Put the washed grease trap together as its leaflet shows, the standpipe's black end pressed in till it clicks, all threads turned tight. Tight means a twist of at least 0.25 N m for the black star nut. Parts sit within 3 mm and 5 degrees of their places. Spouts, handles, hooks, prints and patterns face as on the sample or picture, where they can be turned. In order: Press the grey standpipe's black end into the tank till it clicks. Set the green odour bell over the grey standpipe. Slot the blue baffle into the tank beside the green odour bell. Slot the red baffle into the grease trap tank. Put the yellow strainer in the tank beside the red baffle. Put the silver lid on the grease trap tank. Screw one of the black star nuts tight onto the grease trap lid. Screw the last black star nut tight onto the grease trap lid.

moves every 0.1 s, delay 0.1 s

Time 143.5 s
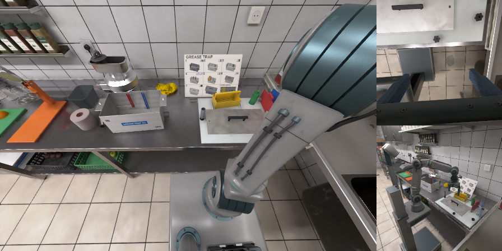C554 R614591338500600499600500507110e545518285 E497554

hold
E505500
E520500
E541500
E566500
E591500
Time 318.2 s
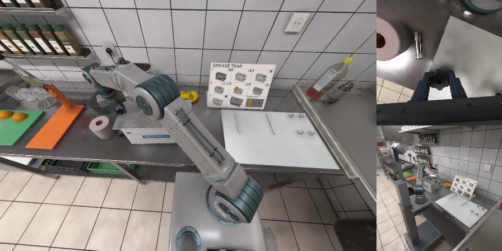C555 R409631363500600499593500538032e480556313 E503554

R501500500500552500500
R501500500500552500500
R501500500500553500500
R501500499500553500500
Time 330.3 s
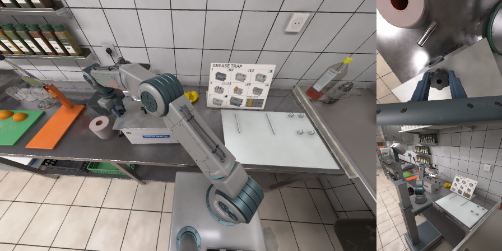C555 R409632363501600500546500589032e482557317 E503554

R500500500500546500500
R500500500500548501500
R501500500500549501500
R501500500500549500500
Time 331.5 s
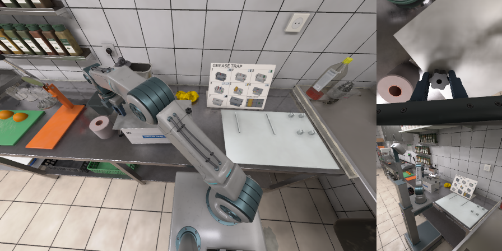C555 R409632363500600499588499453034e477557310 E503554

R501500500500502500512
hold
R501499500500501500500
hold
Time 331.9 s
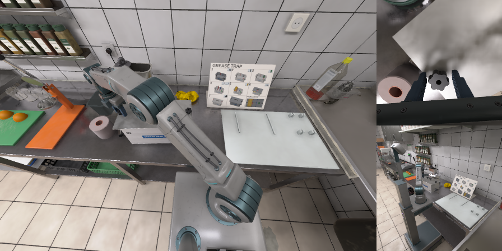C555 R409632363500600499588499452046e477557310 E503554

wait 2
R500496500
R500490500
R500480500
R500472500
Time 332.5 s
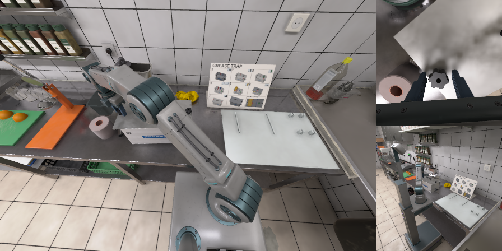C555 R409630363501600499588499452046e477556310 E503554

R500463500
R501458500
R501461500
R501468500
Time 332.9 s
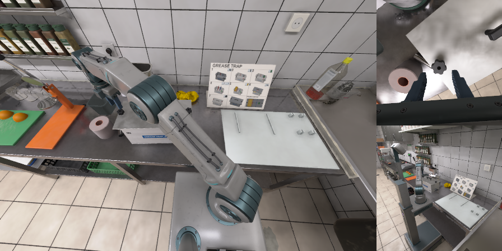C555 R409615363500600499588499452046e478554309 E503554

R500479500
R500487500
R500494500
hold
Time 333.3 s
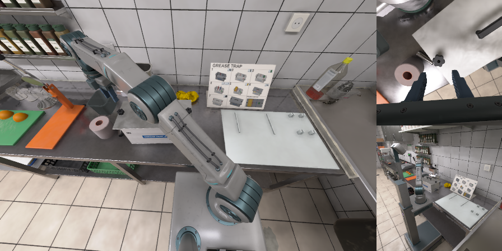C555 R409605363500600499588499452046e478555310 E503554

hold
hold
hold
hold
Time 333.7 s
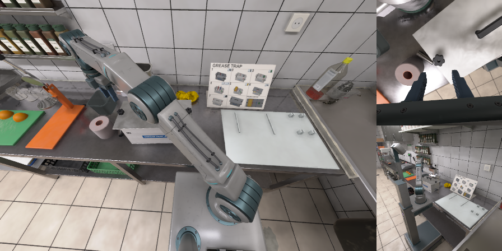C555 R409604363501600499588499452046e478555310 E503554

hold
hold
hold
hold
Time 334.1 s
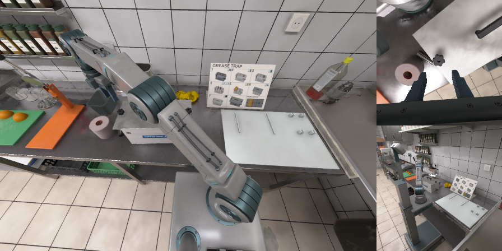C555 R409604363500600499588499452046e478555310 E503554

done
